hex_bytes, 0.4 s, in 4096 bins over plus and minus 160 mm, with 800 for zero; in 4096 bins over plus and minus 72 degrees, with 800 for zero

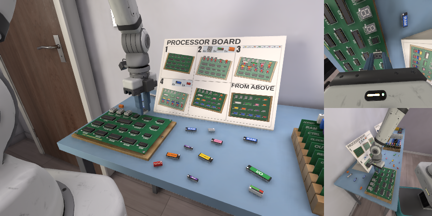R -79 268 546, 0 100 0, 63 0 78, 24. Base. Camera 324, -3 44 90, 100 6 0

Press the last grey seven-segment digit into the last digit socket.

97E7DE8748078056C4FFA800800800
